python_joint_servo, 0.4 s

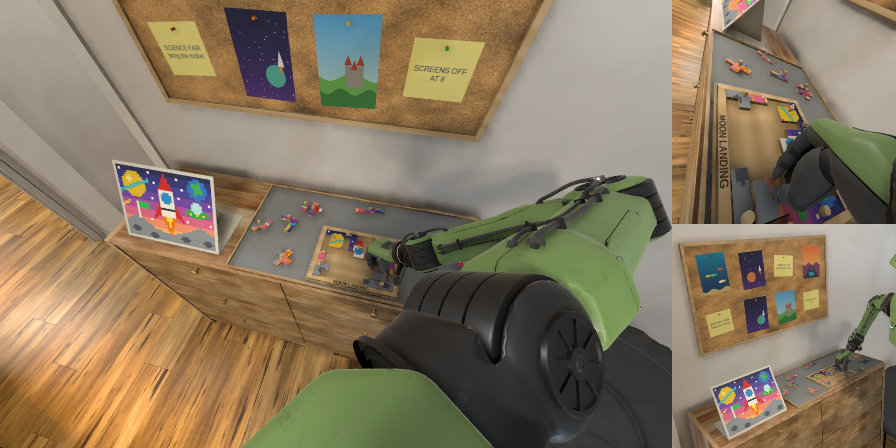R joints -55 78 123 -34 81, 298 -367 47, -3 0 -100, 100 -5 -3, 6, tips 15 36 124, 24 57 126, 7 57 125, -10 41 63. Torso joints 910. Base. Head -40 52. Camera 108 -48 708, 47 -39 -79, -64 -77 0
arm.servo_j([-0.953, 1.364, 2.138, -0.597, 1.408])
arm.gripper.move(0.006)
arm.move_thumb(0.015, 0.036, 0.124)
arm.move_index(0.024, 0.057, 0.126)
arm.move_middle(0.007, 0.057, 0.125)
arm.move_ring(-0.010, 0.041, 0.063)
torso.move(0.910)
base.move(0.000, 0.000, 0.000)
head.move(-0.696, 0.908)

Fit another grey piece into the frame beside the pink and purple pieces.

arm.servo_j([-0.944, 1.342, 2.125, -0.577, 1.390])
arm.gripper.move(0.002)
arm.move_thumb(0.015, 0.039, 0.124)
arm.move_index(0.024, 0.056, 0.125)
arm.move_middle(0.006, 0.057, 0.124)
torso.move(0.911)
